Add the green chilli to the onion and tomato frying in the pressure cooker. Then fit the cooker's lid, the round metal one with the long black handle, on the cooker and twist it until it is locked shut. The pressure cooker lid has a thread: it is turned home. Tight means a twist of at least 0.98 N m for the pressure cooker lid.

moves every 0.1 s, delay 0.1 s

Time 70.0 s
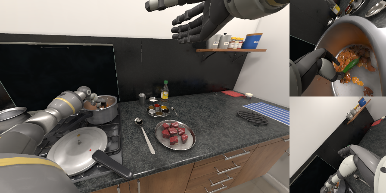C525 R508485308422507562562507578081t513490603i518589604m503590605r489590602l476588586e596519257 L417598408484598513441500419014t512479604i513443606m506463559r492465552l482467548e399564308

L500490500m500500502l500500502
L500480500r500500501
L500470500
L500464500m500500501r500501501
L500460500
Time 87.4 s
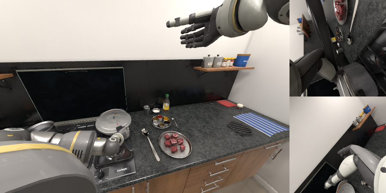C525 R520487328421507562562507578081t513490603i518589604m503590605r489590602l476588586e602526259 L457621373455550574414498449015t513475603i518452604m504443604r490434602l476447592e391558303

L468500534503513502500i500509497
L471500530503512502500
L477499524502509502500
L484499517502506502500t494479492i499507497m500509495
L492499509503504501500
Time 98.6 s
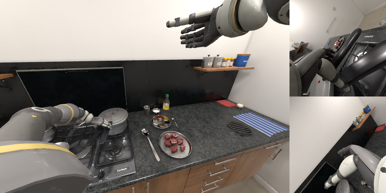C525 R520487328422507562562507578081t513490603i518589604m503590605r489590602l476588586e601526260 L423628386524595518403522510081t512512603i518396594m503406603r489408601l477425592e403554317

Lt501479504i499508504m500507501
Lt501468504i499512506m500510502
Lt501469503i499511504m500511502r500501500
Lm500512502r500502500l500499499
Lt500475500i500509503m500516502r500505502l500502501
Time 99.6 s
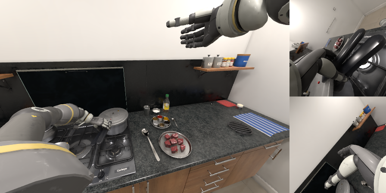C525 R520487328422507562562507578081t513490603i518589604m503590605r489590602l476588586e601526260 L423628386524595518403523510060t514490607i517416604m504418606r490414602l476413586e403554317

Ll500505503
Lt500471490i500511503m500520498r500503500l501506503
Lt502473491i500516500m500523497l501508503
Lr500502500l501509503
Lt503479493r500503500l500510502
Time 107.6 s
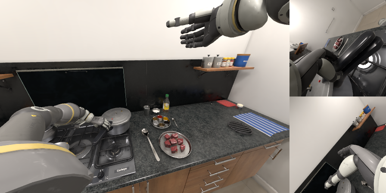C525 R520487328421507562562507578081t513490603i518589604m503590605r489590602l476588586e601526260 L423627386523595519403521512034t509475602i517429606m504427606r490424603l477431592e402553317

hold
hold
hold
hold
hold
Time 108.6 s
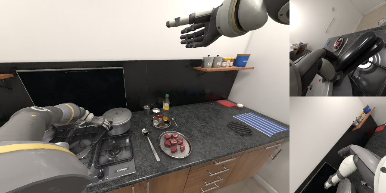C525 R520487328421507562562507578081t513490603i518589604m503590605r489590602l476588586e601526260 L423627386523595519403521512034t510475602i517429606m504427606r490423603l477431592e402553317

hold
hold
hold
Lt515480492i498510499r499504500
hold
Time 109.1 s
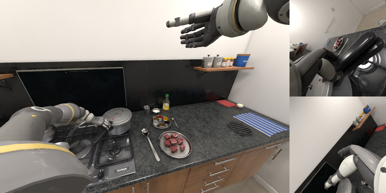C525 R520487328421507562562507578081t513490603i518589604m503590605r489590602l476588586e601526260 L424627386523595519403521512034t510475602i517429606m504427606r490423603l477431592e402553317

hold
hold
hold
hold
hold
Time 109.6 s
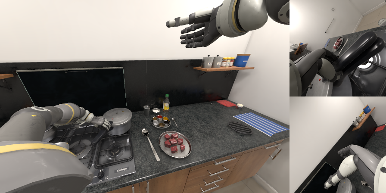C525 R520487328421507562562507578081t513490603i518589604m503590605r489590602l476588586e601526260 L424627386523595519403521512034t509475602i517429606m504427606r490422602l477431592e402553317

hold
hold
Lt517480492
hold
hold
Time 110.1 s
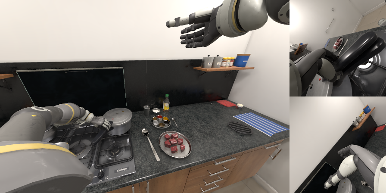C525 R520487328421507562562507578081t513490603i518589604m503590605r489590602l476588586e601526260 L424627386523595519403521512034t509475602i517429606m504427606r490422602l477431592e402553317

hold
hold
hold
hold
hold
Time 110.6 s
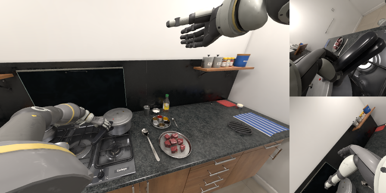C525 R520487328421507562562507578081t513490603i518589604m503590605r489590602l476588586e601526260 L424627386523595519403521513034t509475602i517429606m504427606r490422602l477431592e402554317

hold
hold
hold
hold
hold
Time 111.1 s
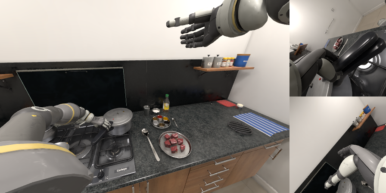C525 R520487328421507562562507578081t513490603i518589604m503590605r489590602l476588586e601526260 L424627386524595519403521513034t509475602i517429606m504426606r490422602l477431592e402554317

hold
hold
hold
hold
hold
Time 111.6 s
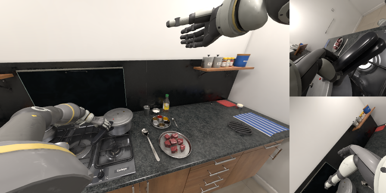C525 R520487328421507562562507578081t513490603i518589604m503590605r489590602l476588586e601526260 L424627386524595519403521513034t509475602i517429606m504426606r490422602l477431592e402554317

hold
Lm497518495
hold
hold
hold
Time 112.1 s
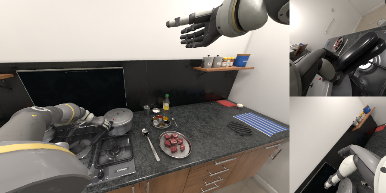C525 R520487328421507562562507578081t513490603i518589604m503590605r489590602l476588586e601526260 L424627386524595519403521513034t508475602i517430606m504426606r490422602l477431592e402554317

hold
hold
hold
hold
hold
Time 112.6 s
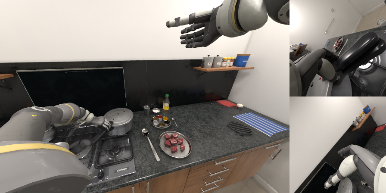C525 R520487328421507562562507578081t513490603i518589604m503590605r489590602l476588586e601526260 L424627386524595519403521513034t508475602i517430606m504426606r490422602l477431592e402554317

hold
hold
hold
hold
L499501501500500500500
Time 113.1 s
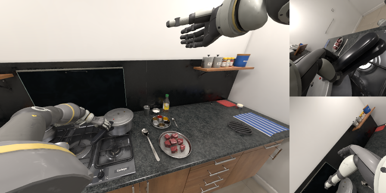C525 R520487328421507562562507578081t513490603i518589604m503590605r489590602l476588586e601526260 L424627386524595519403521513034t508475602i517430606m504426605r490422602l477431592e402554317

hold
hold
hold
hold
L499500500500500500500
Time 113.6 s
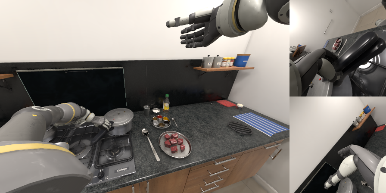C525 R520487328421507562562507578081t513490603i518589604m503590605r489590602l476588586e601526260 L424627386523595519403520516034t509475603i517430606m503427605r489423602l477431592e403553317

hold
Lt517478491i498508500m499516496r499504500
L498501500
Lt510485496i499505500m499510498r499502500
Lt503497500i500501500m500503500r500501500
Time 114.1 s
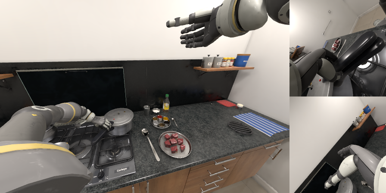C525 R520487328421507562562507578081t513490603i518589604m503590605r489590602l476588586e601526260 L425627386522596519403519518034t509476603i516430606m503427605r489423602l477431592e403553318

Lt500501500i501500500m500499500r500499500
Li500499500l500499500
Lt501502500r500499500l500498500
Lt501502500i500499500m499500500r500499500
Lt501505501i500497500m499497500r500496500l501498500
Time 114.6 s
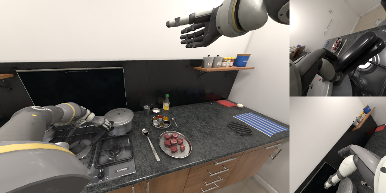C525 R520487328422507562562507578081t513490603i518589604m503590605r489590602l476588586e601526260 L425627386523596519403519516038t508477602i517428606m503425605r489421602l477429592e403553317

Lt503514501i500491499m500493499r501494500l500493499
Lt504524501i500489499m500489499r501492500l500491498
Lt503519501i501492499m501493500
Lt502510501i501498500m501498501r500497500l500498499
Lm501503501r500501500
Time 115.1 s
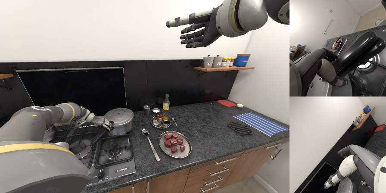C525 R520487328422507562562507578081t513490603i518589604m503590605r489590602l476588586e601526260 L424627386523595519403520516070t512499604i517417605m503415605r490413602l477421590e403553317

Li500502500m500504500
Li500503500m500503500r500503500l499499500
Lm500503500r500503500
Li500503500m500503500r500503500
Lm500503500r500503500
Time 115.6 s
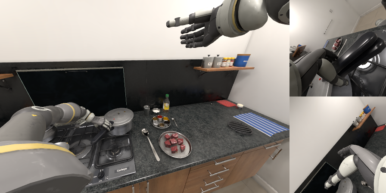C525 R520487328422507562562507578081t513490603i518589604m503590605r489590602l476588586e601526260 L424627386523595519403520516064t513498605i518422606m504421605r490417602l477422591e403553317

Li500502500m500503500r500503500
Lr500503500
Lr500503500
Lr500503500
Lr500503500
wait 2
Lt500499500i500501500m500502500r500499500l500502501
Lt500496500i500504500m500505500l500505501
hold
Li500504500m500500499l500505500
Lt500497500i500504500m500499500l500505500
Lt500497500i500504500l500505500
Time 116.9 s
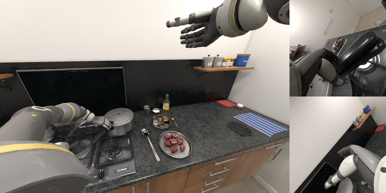C525 R520487328422507562562507578081t513490603i518589604m503590605r489590602l476588586e601526260 L424627386523595519403520516055t513494605i518428606m504424605r490420602l477430592e403553317

Lt500497500i500504500l500505500
Lt500497500i500499500l500505500
Lt500496500i500499500l500505500
Ll500505500
Lt500496500l500505500
Lt500497500l500505500
Lt500496500l500505500
Ll501505500
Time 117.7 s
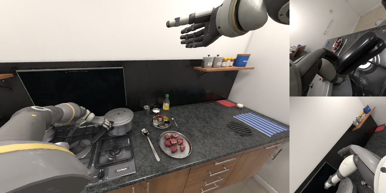C525 R520487328422507562562507578081t513490603i518589604m503590605r489590602l476588586e601526260 L424627386523595519403520516048t513486605i518428606m504424606r490420602l476440592e403553317

Lt500496500l501506500
hold
Lt500496500l500505500
Lt500496500l500506500
Lt500496500
Lt500496500l501506500
Lt500499500l500496501
Lt500493498i500504500m500502500r500501500l501484499
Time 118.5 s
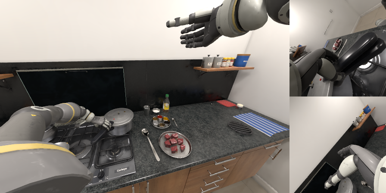C525 R520487328422507562562507578081t513490603i518589604m503590605r489590602l476588586e601526260 L424627386523595520403520516042t513481605i518428606m504424606r490420602l476446593e403553317

hold
Lt500493498i500505500m500504500l501489499
Lt501493499i500506500r500501500
Lt501492498l500499500
Lt501491498i500506500m500504499r500501500
Lt502490497i500507499r500502500
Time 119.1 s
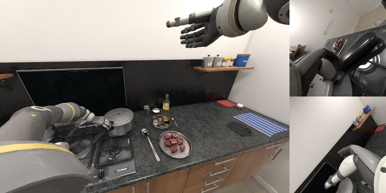C525 R520487328422507562562507578081t513490603i518589604m503590605r489590602l476588586e601526260 L424627386522595519403520516037t512477604i518429605m504425605r490421602l477430592e403553317

Lt502489497i500508499m500505499
Lt502488497
Lt502487497i499509500r500502500l500501500
Lt502485496i499510500m500506500
hold
Lt503483495i500511499m500507500r500503500
Lt503482494i500512499m500507499
Lt503481493
Lt503479493i499513499m500508499r500504500
hold
Lt503477491i499515498m500509499
Lt504476490i500516498l500501500
Lt504474490m500510499r500504500
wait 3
L500500500500500500500
hold
Lt504474489i499517498r500505500
L500501500
